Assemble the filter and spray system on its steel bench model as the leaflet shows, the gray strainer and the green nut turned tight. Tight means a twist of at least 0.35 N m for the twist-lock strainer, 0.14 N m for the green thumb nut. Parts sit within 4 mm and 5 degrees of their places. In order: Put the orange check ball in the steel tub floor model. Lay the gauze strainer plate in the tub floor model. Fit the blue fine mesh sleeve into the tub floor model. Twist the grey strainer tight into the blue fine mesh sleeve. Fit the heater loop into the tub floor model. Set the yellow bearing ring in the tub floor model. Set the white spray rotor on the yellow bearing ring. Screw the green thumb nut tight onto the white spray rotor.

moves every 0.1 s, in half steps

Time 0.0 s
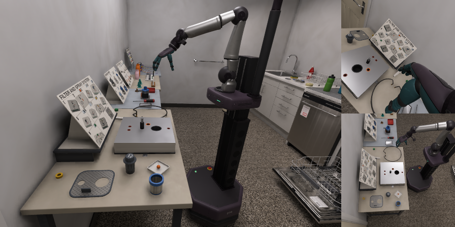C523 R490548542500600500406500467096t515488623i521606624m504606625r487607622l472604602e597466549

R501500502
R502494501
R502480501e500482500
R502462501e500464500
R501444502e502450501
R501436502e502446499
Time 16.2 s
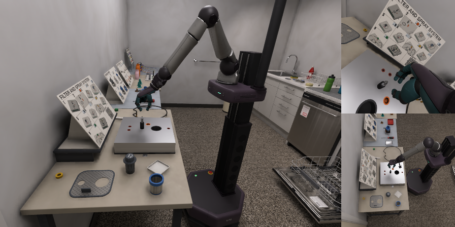C523 R464599493500600500400500495023t515528624i524566625m506566625r490540566l478539560e541475494

B533551476
B534553475
B535555474
B536555474
B535554475
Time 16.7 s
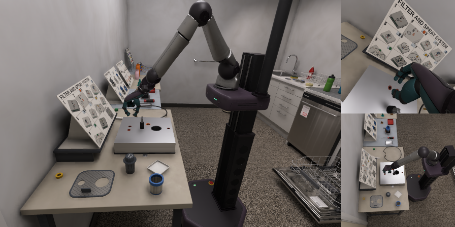C523 R449599471500600500400500506023t515528624i524566625m506566625r490540566l478539560e527475467

B533552476
B530548478
B527542480
B523536483
B518529486
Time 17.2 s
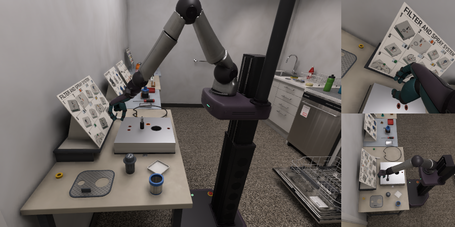C523 R435599456500600500401500514023t515528624i524566625m506566625r490540566l478539560e513475445

B512520490
B507511495
hold
hold
hold
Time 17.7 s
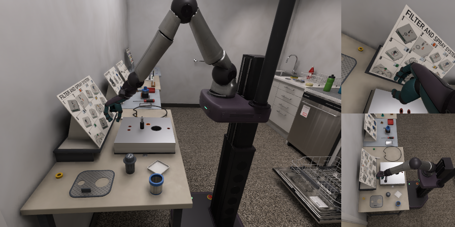C523 R432599453500600500401500516023t515528624i524566625m506566625r490540566l478539560e509475440

hold
hold
hold
hold
R506508477504482501500t500499500i500501500m500501500
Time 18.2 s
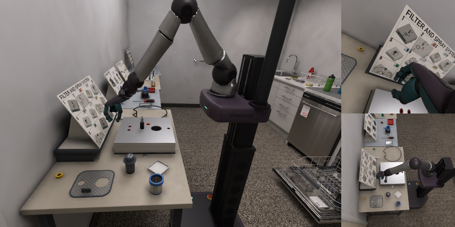C523 R432599452500600500401500516023t515528624i524566625m506566625r490540566l478539560e509475440

R512518449506462500500
R518528420511442499500
R522534404512430501500
R523538394514422502500
R526540389515418504500
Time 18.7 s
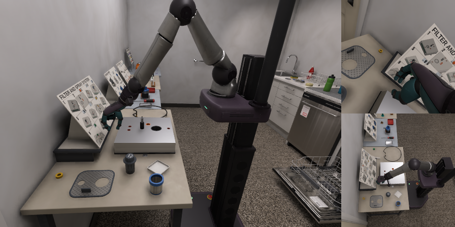C523 R435605438498600507402500479024t515527624i524566625m506567625r490540566l478539560e508478439

R525540387515416506500
R525542387512416508500e479534478
R514542390512418509500
R501542390509418511500
R484542394509418511500
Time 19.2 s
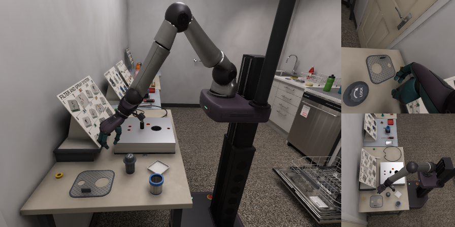C523 R437613415487598513430500429024t515527624i524566625m506567625r490540566l478539560e503484435

R470542398507418512500
R459540402506418514500e445572512
R454540404504418516500e453582491
R454540404502416517500
R455540407502420515500
